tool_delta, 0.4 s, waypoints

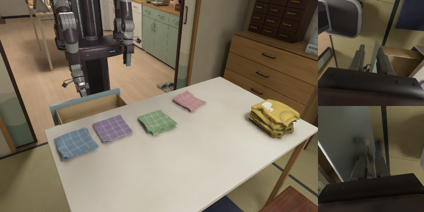R -419 730 1106, 31 82 -49, -44 58 69, 23. L -181 540 1282, -6 100 -7, 54 -3 -84, 31. Base. Camera 1420, 2 56 83, 100 -4 0

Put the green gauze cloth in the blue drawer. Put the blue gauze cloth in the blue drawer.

R500500494499500500499 L500500500
